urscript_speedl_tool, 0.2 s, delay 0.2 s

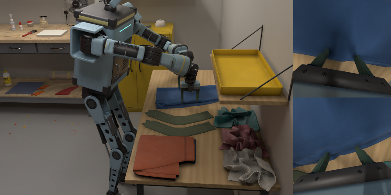R 233 882 1716, 0 100 0, 100 0 4, 80. L 233 883 1923, 0 100 -1, -100 0 3, 80. Base. Camera 1717, -2 45 89, 100 4 0

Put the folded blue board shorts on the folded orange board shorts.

speedl(in_tool([0.001, -0.001, 0.035, 0.00, 0.00, 0.00]), a=5) # right
rq_move(69) # right
speedl(in_tool([-0.001, 0.000, 0.029, 0.00, 0.00, 0.00]), a=5) # left
rq_move(69) # left
set_base([0.000, 0.000, 0.00])
